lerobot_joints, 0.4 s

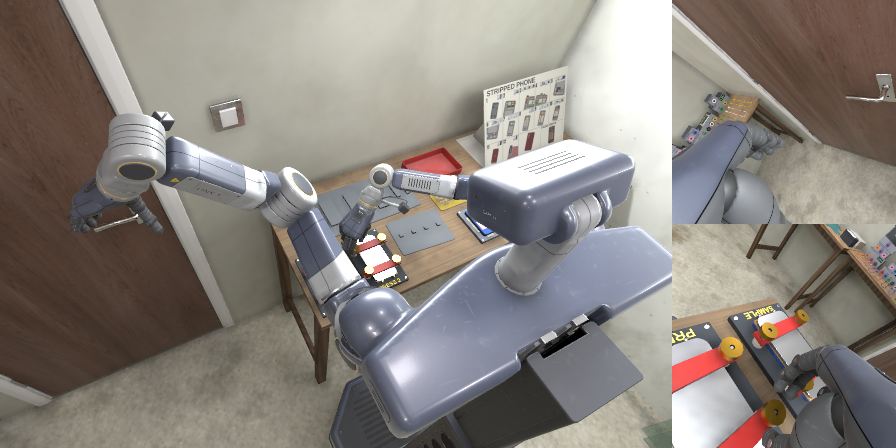R joints 20 66 -86 67 102 -72 -75, 460 10 926, 0 0 -100, -43 90 0, 38, tips 15 20 124, 24 73 125, 6 73 125, -10 41 66, -21 39 60. L joints 10 107 44 73 -73 -107 -26, 423 528 1367, 0 0 -100, -59 -81 0, 96, tips 15 12 123, 21 -106 124, 4 -106 125, -13 -107 122, -28 -104 102. Torso joints 658. Base. Camera -95 392 1919, 53 -29 -80, -44 -90 4
{"right_j1.pos": 19.8, "right_j2.pos": 66.0, "right_j3.pos": -85.8, "right_j4.pos": 67.1, "right_j5.pos": 102.2, "right_j6.pos": -72.1, "right_j7.pos": -75.2, "right_grip.pos": 40, "right_thumb_x.pos": 14.6, "right_thumb_y.pos": 20.2, "right_thumb_z.pos": 124.0, "right_index_x.pos": 24.1, "right_index_y.pos": 73.4, "right_index_z.pos": 125.2, "right_middle_x.pos": 6.5, "right_middle_y.pos": 73.3, "right_middle_z.pos": 125.3, "right_ring_x.pos": -9.8, "right_ring_y.pos": 40.7, "right_ring_z.pos": 65.8, "right_little_x.pos": -21.1, "right_little_y.pos": 38.9, "right_little_z.pos": 59.8, "left_j1.pos": 9.6, "left_j2.pos": 107.1, "left_j3.pos": 43.7, "left_j4.pos": 72.9, "left_j5.pos": -73.2, "left_j6.pos": -106.7, "left_j7.pos": -26.0, "left_grip.pos": 100, "left_thumb_x.pos": 15.1, "left_thumb_y.pos": 12.0, "left_thumb_z.pos": 123.1, "left_index_x.pos": 21.1, "left_index_y.pos": -105.7, "left_index_z.pos": 124.2, "left_middle_x.pos": 4.0, "left_middle_y.pos": -106.2, "left_middle_z.pos": 125.3, "left_ring_x.pos": -12.5, "left_ring_y.pos": -106.9, "left_ring_z.pos": 121.5, "left_little_x.pos": -28.1, "left_little_y.pos": -104.4, "left_little_z.pos": 102.2, "t1.pos": 658.0, "forward.pos": 0.0, "left.pos": 0.0, "turn_left.pos": 0.0}

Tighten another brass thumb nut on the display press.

{"right_j1.pos": 17.8, "right_j2.pos": 65.0, "right_j3.pos": -85.7, "right_j4.pos": 63.8, "right_j5.pos": 102.2, "right_j6.pos": -73.1, "right_j7.pos": -79.3, "right_grip.pos": 40, "right_thumb_x.pos": 14.8, "right_thumb_y.pos": 20.3, "right_thumb_z.pos": 124.0, "right_index_x.pos": 24.7, "right_index_y.pos": 73.6, "right_index_z.pos": 125.2, "right_middle_x.pos": 6.5, "right_middle_y.pos": 74.0, "right_middle_z.pos": 125.3, "right_ring_x.pos": -9.9, "right_ring_y.pos": 40.5, "right_ring_z.pos": 65.5, "right_little_x.pos": -20.8, "right_little_y.pos": 38.8, "right_little_z.pos": 59.8, "left_j1.pos": 9.7, "left_j2.pos": 107.2, "left_j3.pos": 43.7, "left_j4.pos": 72.9, "left_j5.pos": -73.2, "left_j6.pos": -106.7, "left_j7.pos": -26.0, "left_grip.pos": 100, "left_thumb_x.pos": 15.1, "left_thumb_y.pos": 12.0, "left_thumb_z.pos": 123.1, "left_index_x.pos": 21.1, "left_index_y.pos": -105.7, "left_index_z.pos": 124.2, "left_middle_x.pos": 4.0, "left_middle_y.pos": -106.2, "left_middle_z.pos": 125.3, "left_ring_x.pos": -12.5, "left_ring_y.pos": -106.9, "left_ring_z.pos": 121.5, "left_little_x.pos": -28.1, "left_little_y.pos": -104.4, "left_little_z.pos": 102.2, "t1.pos": 658.0, "forward.pos": -0.1, "left.pos": 0.0, "turn_left.pos": 0.0}
